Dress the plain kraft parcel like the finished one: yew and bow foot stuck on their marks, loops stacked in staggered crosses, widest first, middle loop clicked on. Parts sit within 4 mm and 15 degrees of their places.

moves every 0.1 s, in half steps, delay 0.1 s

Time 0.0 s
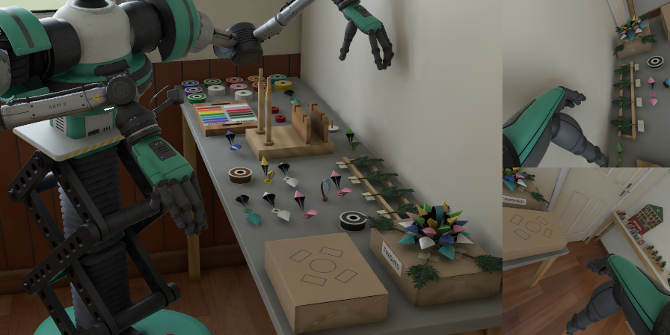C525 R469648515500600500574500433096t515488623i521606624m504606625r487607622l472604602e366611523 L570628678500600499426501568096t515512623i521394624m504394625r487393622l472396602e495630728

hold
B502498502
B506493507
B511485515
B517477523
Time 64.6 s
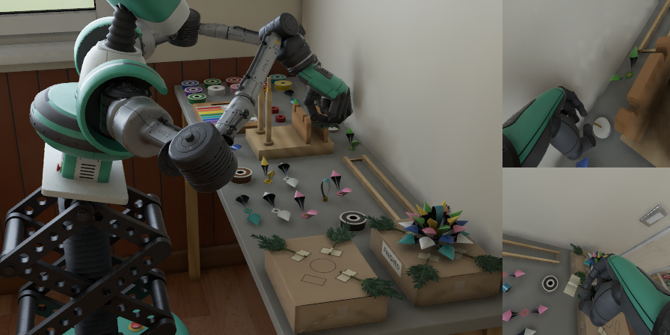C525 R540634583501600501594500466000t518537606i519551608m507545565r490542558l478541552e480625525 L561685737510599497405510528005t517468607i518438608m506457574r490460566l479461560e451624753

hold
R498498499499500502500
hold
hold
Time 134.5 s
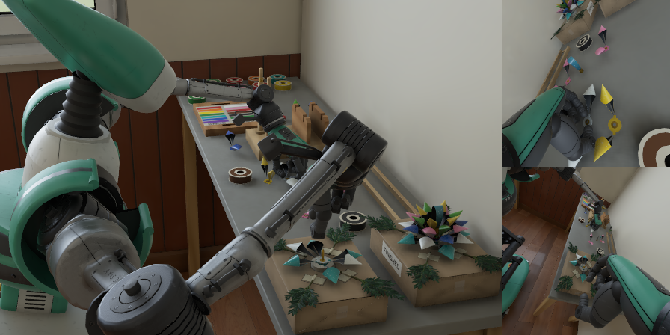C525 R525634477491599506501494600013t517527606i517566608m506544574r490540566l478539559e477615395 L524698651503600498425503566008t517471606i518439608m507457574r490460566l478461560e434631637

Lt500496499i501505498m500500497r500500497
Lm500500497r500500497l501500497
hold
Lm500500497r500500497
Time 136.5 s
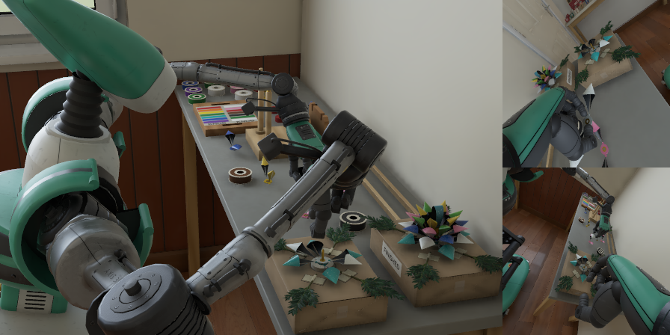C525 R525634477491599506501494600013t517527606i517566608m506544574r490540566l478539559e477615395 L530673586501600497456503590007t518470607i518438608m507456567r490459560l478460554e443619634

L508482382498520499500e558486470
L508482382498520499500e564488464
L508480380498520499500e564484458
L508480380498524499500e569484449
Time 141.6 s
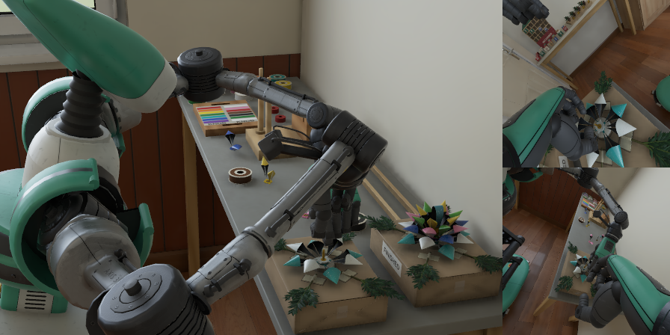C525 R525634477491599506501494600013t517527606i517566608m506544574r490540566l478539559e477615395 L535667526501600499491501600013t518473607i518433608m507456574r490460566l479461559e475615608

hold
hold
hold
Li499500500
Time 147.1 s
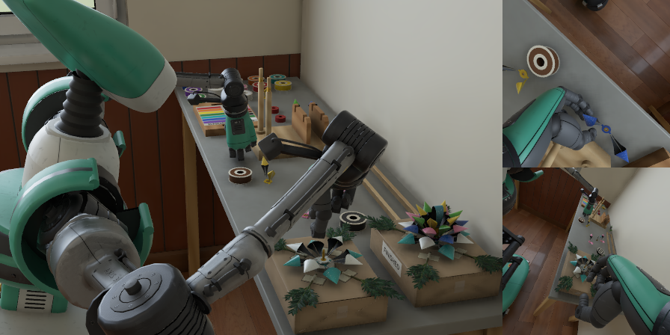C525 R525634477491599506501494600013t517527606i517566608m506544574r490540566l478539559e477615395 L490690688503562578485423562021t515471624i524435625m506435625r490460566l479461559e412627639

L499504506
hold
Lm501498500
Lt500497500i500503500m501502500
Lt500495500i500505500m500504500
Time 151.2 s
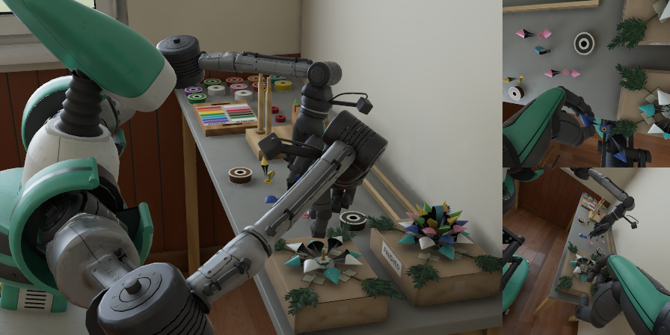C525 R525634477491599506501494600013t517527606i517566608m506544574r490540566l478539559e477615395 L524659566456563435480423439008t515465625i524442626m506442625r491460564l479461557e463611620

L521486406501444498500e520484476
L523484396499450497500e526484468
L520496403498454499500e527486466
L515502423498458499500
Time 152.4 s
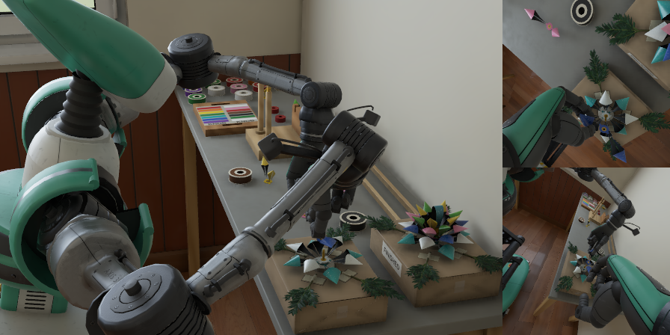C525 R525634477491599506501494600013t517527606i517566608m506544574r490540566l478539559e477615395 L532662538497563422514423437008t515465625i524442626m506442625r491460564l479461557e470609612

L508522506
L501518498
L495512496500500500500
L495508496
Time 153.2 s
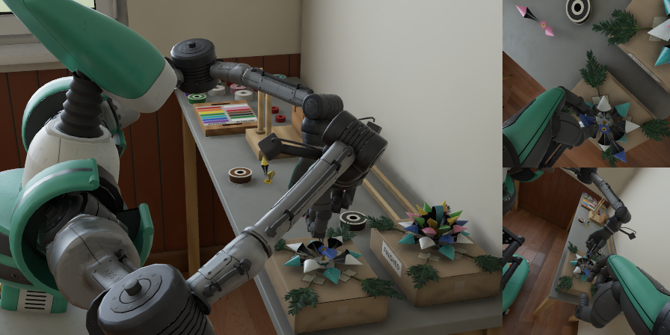C525 R525634477491599506501494600013t517527606i517566608m506544574r490540566l478539559e477615395 L533668538497563422515423437008t515465625i524442626m506442625r491460564l479461557e471612612

L500504500
L500502500
hold
hold
L494506499498490499500
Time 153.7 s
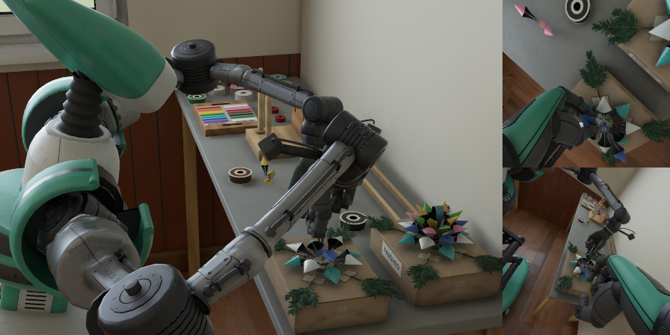C525 R525634477491599506501494600013t517527606i517566608m506544574r490540566l478539559e477615395 L533668538497563422515423438008t515465625i524442626m506442625r491460564l479461557e471612612

L489512499498482499500t501498500i500501500
L491510500500486500500t500499500m500501500
L496502500500494500500t500501500i500499500m500499500
Lt500501500m500498500
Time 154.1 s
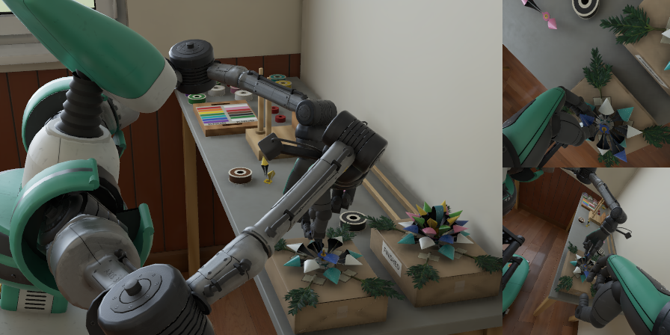C525 R525634477491599506501494600013t517527606i517566608m506544574r490540566l478539559e477615395 L531670538504562422520423439009t515466625i524442626m506442625r491460564l479461557e470612614

Lt500502500i500498500m500497500
L500500500t500503500i500497500m500497500
Li500496500r500500501l500500501
hold
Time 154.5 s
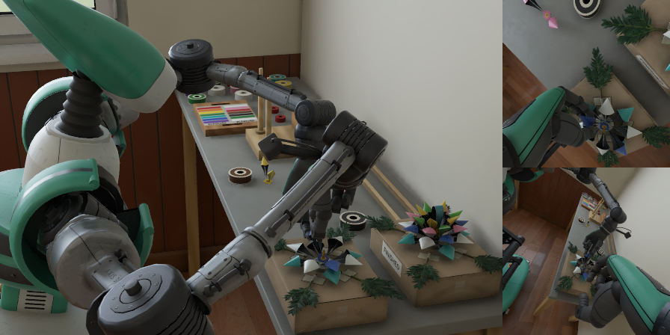C525 R525634477491599506501494600013t517527606i517566608m506544574r490540566l478539559e477615395 L531670538504562422520423440015t515469625i524439626m506439625r491460564l479461557e470612614

Li500499500m500499500r500500502l500500502
hold
hold
hold
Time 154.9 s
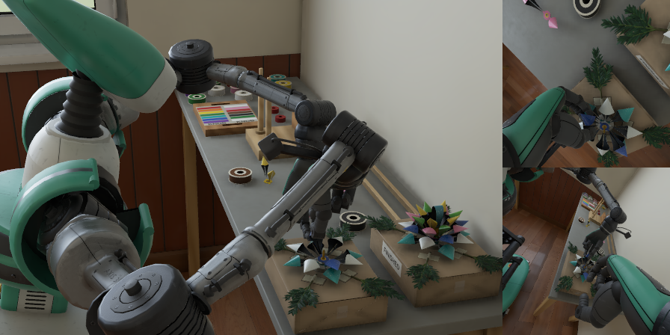C525 R525634477491599506501494600013t517527606i517566608m506544574r490540566l478539559e477615395 L531670538504562422520423440017t515469625i524437626m506437625r491460566l479461559e470612614

hold
hold
hold
hold
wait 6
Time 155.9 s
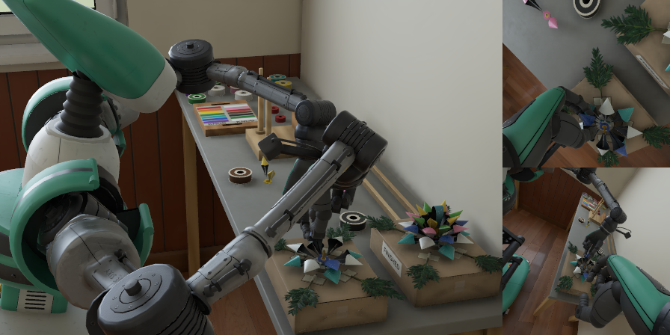C525 R525634477491599506501494600013t517527606i517566608m506544574r490540566l478539559e477615395 L531670538504562422520423440017t515469625i524437626m506437625r491460566l479461559e470612614

hold
hold
hold
hold
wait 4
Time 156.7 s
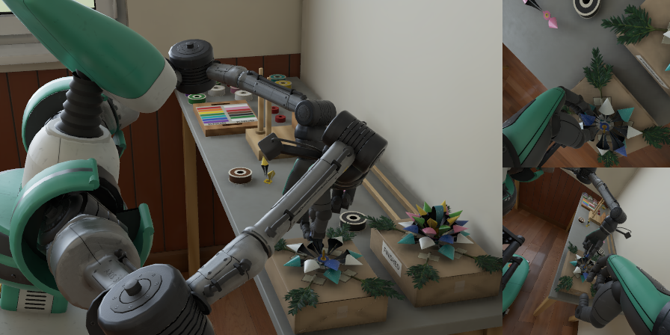C525 R525634477491599506501494600013t517527606i517566608m506544574r490540566l478539559e477615395 L531670538504562422520423440017t515469625i524437626m506437625r491460566l479461559e470612614

hold
hold
hold
hold
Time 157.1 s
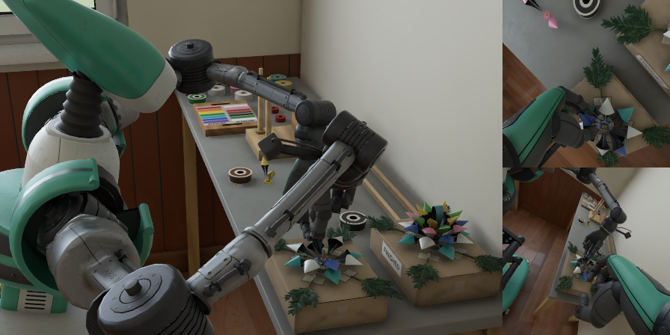C525 R525634477491599506501494600013t517527606i517566608m506544574r490540566l478539559e477615395 L531670538504562422520423440017t515469625i524437626m506437625r491460566l479461559e470612614

hold
hold
hold
hold
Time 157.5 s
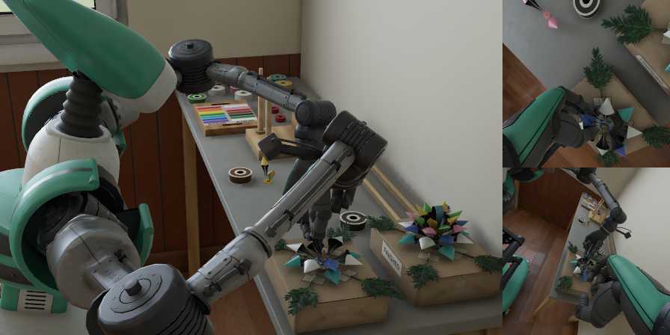C525 R525634477491599506501494600013t517527606i517566608m506544574r490540566l478539559e477615395 L531670538504562422520423440017t515469625i524437626m506437625r491460566l479461559e470612614

hold
hold
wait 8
L497498512
L495496524
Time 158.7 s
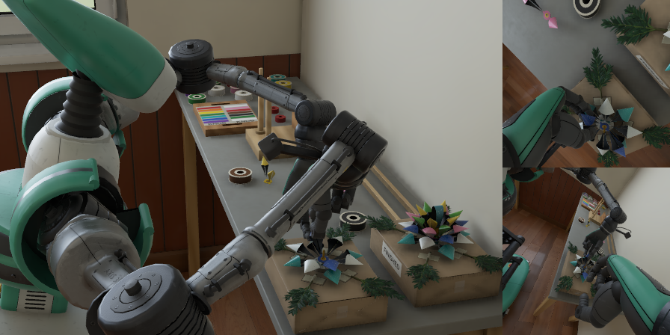C525 R525634477491599506501494600013t517527606i517566608m506544574r490540566l478539559e477615395 L531670538504562422520423440017t515469625i524437626m506437625r491460566l479461559e469612614

L491492538
L488492548e472494526
L487490560e465496532
L485488568500502500500t500502500i500498500m500498500e462498533
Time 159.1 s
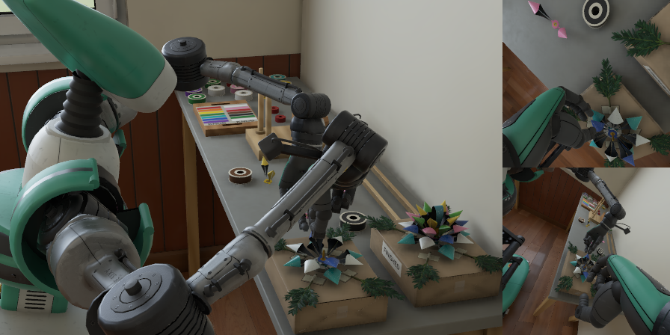C525 R525634477491599506501494600013t517527606i517566608m506544574r490540566l478539559e477615395 L529668548504562422520423440017t515469625i524437626m506437625r491460566l479461559e464612620

L485488573501516498500e463502531
L488488576501532498500
L492490578501550498500
L492488578501564498500
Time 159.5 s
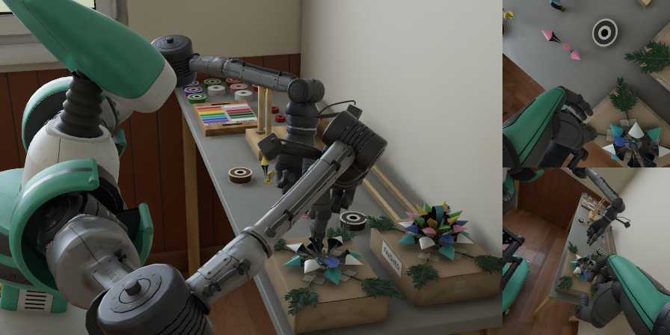C525 R525634477491599506501494600013t517527606i517566608m506544574r490540566l478539559e477615395 L526666564489562422506422437021t515471625i524435626m506435625r491460566l479461559e457613625

L491488584501572498500
L488486594501574498500e497496501
L486484600499574497500
L483482601497574496500
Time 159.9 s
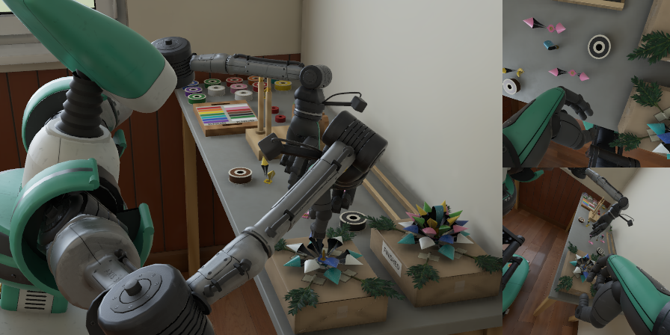C525 R525634477491599506501494600013t517527606i517566608m506544574r490540566l478539559e477615395 L522663584453563438472423443021t515471625i524435626m506435625r491460566l479461559e456613626

L483484601499574497500
L484484599499574497500
L483484596496574498500
L481484595496574498500e489490504
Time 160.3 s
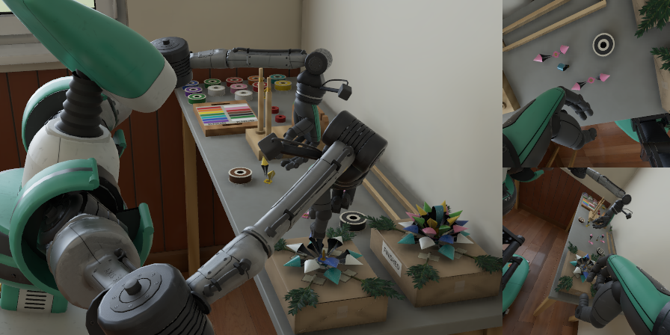C525 R525634477491599506501494600013t517527606i517566608m506544574r490540566l478539559e477615395 L518660606429563469446423467021t515471625i524435626m506435625r491460566l479461559e455614627

L480484597496574498500
L480484597498574499500
L479486594498572499500
L479486590496568498500
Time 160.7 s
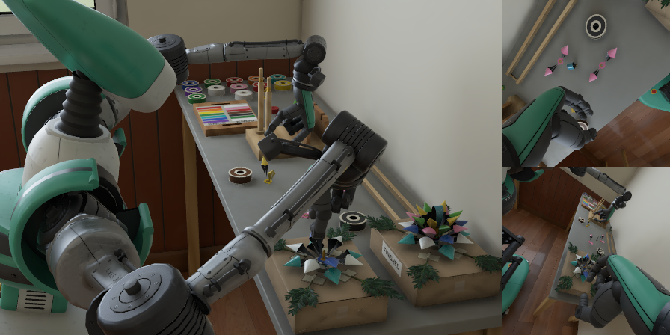C525 R525634477491599506501494600013t517527606i517566608m506544574r490540566l478539559e477615395 L514657627423563507436423500021t515471625i524435626m506435625r491460566l479461559e453613628

L482486575497556501500
L487490556499544502500
L493494530500526500500
hold
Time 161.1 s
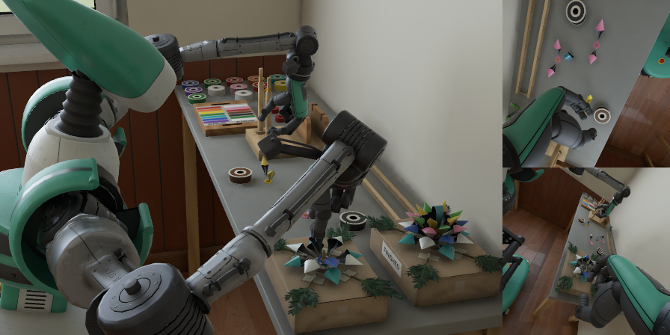C525 R525634477491599506501494600013t517527606i517566608m506544574r490540566l478539559e477615395 L511655641429564530440423521021t515471625i524435626m506435625r491460566l479461559e449613630

L500498500
hold
hold
B500504498
B501512495
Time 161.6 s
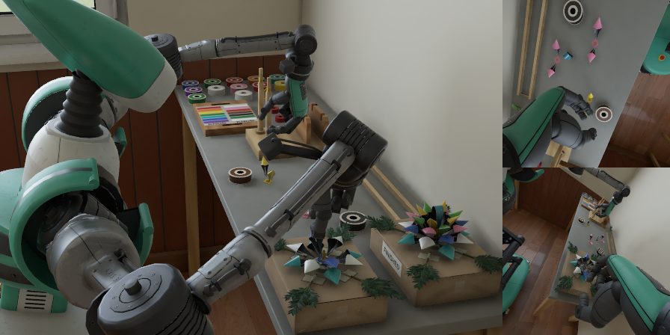C525 R525634477491599506501494600013t517527606i517566608m506544574r490540566l478539559e476615395 L511655641429564531440423521021t515471625i524435626m506435625r491460566l479461559e449613630

B501521491
B502530487
B502538484
B503545481
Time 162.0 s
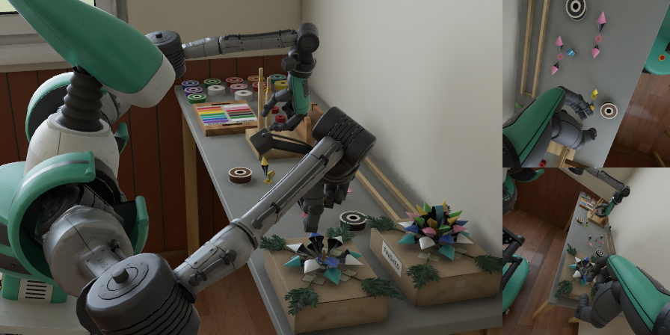C525 R521634485491599507505494600013t517527606i517566608m506544574r490540566l478539559e470615404 L513655648430564533441423523021t515471625i524435626m506435625r491460566l479461559e452613640

B503551478
B504556475
B505561473
B505565471
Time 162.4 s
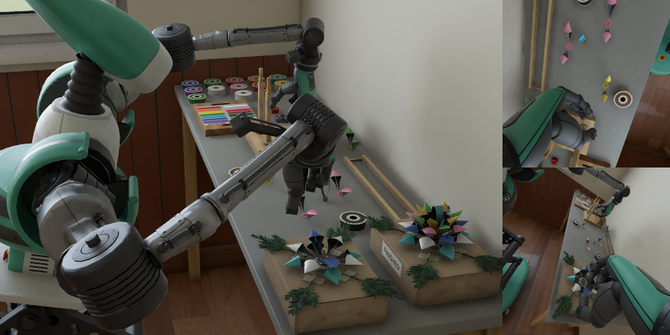C525 R516634500491599507512494599013t517527606i517566608m506544574r490540566l478539559e459615423 L519655664433564538442423527021t515471625i524435626m506435625r491460566l479461559e457613660

B505568470
B505570470
B506570470
B505569469
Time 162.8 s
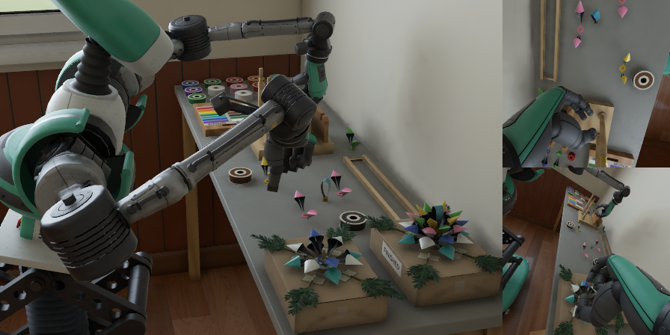C525 R510634519492599508520494598013t517527606i517566608m506544574r490540566l478539559e447615448 L528655682436564544445423532021t515471625i524435626m506435625r491460566l479461559e466613684

B505568470
B505565472
B505561473
L500500500 B504556475
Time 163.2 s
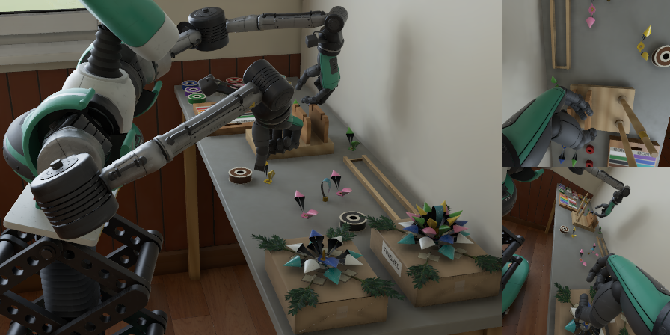C525 R506634538493599508529494596013t517527606i517566608m506544574r490540566l478539559e438615472 L538655699440564549448423537021t515471625i524435626m506435625r491460566l479461559e476613705

B503550478
B503544481
B502536484
B502528488
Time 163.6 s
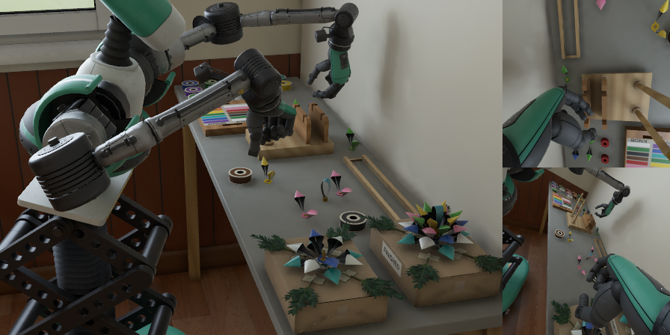C525 R505634551493599509534494594013t517527606i517566608m506544574r490540566l478539559e432615489 L546655710443564552450423540021t515471625i524435626m506435625r491460566l479461559e484613720

B501520492
B501512495
hold
hold
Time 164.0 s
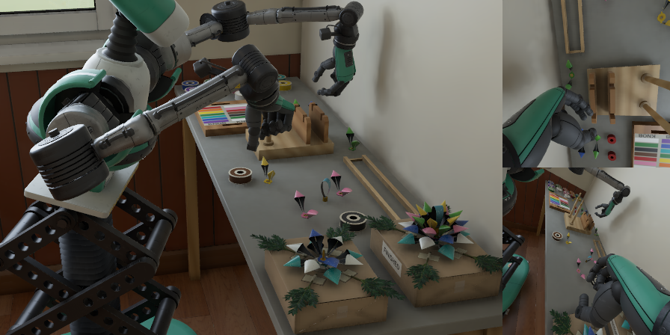C525 R505634556493599509536494593013t517527606i517566608m506544574r490540566l478539559e431615494 L548655714444564553451423541021t515471625i524435626m506435625r491460566l479461559e487613724

hold
hold
hold
L503512521500508500500
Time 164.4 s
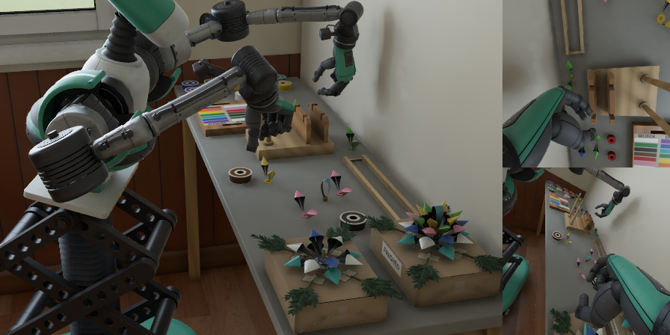C525 R505634555493599509536494593013t517527606i517566608m506544574r490540566l478539559e431615494 L548655713444564553451423540021t515471625i524435626m506435625r491460566l479461559e487613724

L506522543500518500500
L510526567497532501500
L514524582497544501500
L514532591496552503500
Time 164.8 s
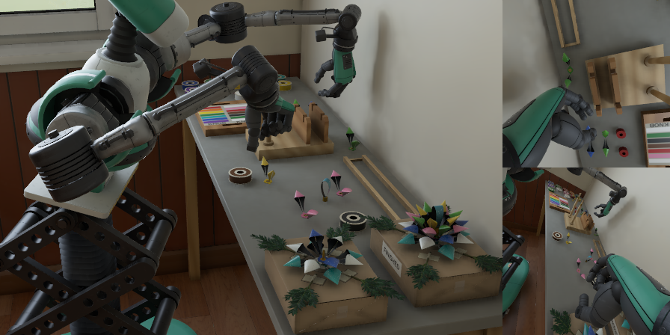C525 R505634555493599509536494593013t517527606i517566608m506544574r490540566l478539559e431615494 L551660726456564563461423551021t515471625i524435626m506435625r491460566l479461559e485616727

L513544588499556502500
L509566569499554502500e478518523
L504582544499550502500
L499580530499538502500
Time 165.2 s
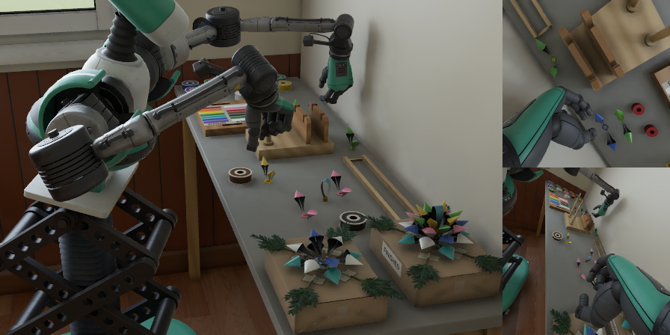C525 R505634555493599509536494593013t517527606i517566608m506544574r490540566l478539559e431615494 L554673741481564574484423562021t515471625i524435626m506435625r491460566l479461559e481620732

L498566528500524500500
L498544523500512500500
L497526521
L497510512
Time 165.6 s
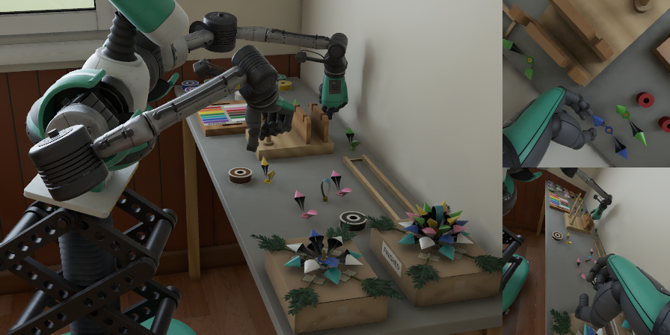C525 R505634555493599509536494593013t517527606i517566608m506544574r490540566l478539559e431615494 L553683746490564576492423563021t515471625i524435626m506435625r491460566l479461559e479623734

hold
hold
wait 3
L501498498
hold
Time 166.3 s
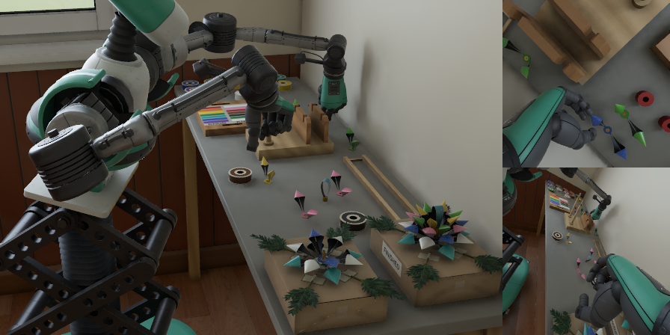C525 R505634555493599509536494593013t517527606i517566608m506544574r490540566l478539559e431615494 L553684747490564576492423564021t515471625i524435626m506435625r491460566l479461559e478624734

hold
L500500500
hold
L499502502
L495512506500502500500
L491524514500504500500
